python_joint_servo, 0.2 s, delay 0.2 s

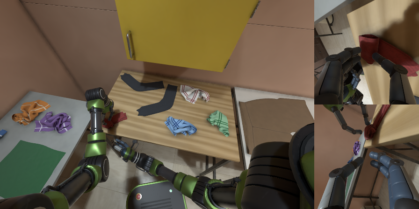R joints -49 -3 66 163 -56 -15, 423 194 806, 71 69 -14, 24 -43 -87, 14, tips 0 -16 146, 12 15 147, -12 16 146. L joints 1 19 88 11 -94 140, 565 244 832, -29 25 -92, 70 -60 -38, 25, tips 0 22 145, 12 -21 147, -12 -21 147. Torso joints 600. Base. Head -9 54. Camera 105 -10 1595, 57 -9 -82, -15 -99 0
right.servo_j([-0.855, -0.054, 1.153, 2.852, -0.976, -0.266])
right.gripper.move(0.014)
right.move_thumb(0.000, -0.016, 0.146)
right.move_index(0.012, 0.015, 0.147)
right.move_middle(-0.012, 0.016, 0.146)
left.servo_j([0.018, 0.338, 1.536, 0.198, -1.638, 2.452])
left.gripper.move(0.025)
left.move_thumb(0.000, 0.022, 0.145)
left.move_index(0.012, -0.021, 0.147)
left.move_middle(-0.012, -0.021, 0.147)
torso.move(0.600)
base.move(0.000, 0.000, 0.000)
head.move(-0.152, 0.951)

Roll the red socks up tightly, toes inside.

right.move_middle(-0.012, 0.015, 0.146)
left.servo_j([0.083, 0.249, 1.657, 0.320, -1.562, 2.404])
left.gripper.move(0.039)
left.move_thumb(0.000, 0.029, 0.145)
left.move_index(0.012, -0.028, 0.147)
left.move_middle(-0.012, -0.028, 0.147)
head.move(-0.152, 0.949)
